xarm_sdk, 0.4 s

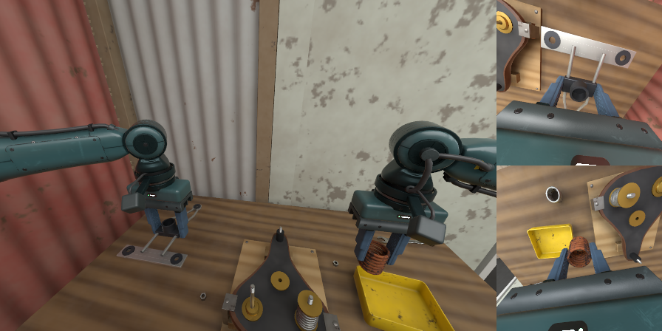R 388 -172 192, 1 0 -100, -1 100 0, 38. L 384 245 183, 1 -1 -100, -1 100 -1, 56. Base. Camera 120 17 469, 90 17 -40, 18 -98 0
right.set_servo_cartesian([388.0, -172.3, 191.6, 179.7, 0.4, -179.5])
right.set_gripper_position(297)
left.set_servo_cartesian([384.1, 244.9, 182.7, -179.7, 0.6, -179.7])
left.set_gripper_position(430)
base.move(0.0, 0.0, 0.0)

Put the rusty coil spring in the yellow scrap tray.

right.set_servo_cartesian([415.1, -266.1, 139.6, 180.0, 0.6, -179.5])
right.set_gripper_position(0)
left.set_servo_cartesian([383.9, 244.8, 183.1, -179.8, 0.6, -179.6])
left.set_gripper_position(353)
base.move(-0.2, 0.1, 0.0)
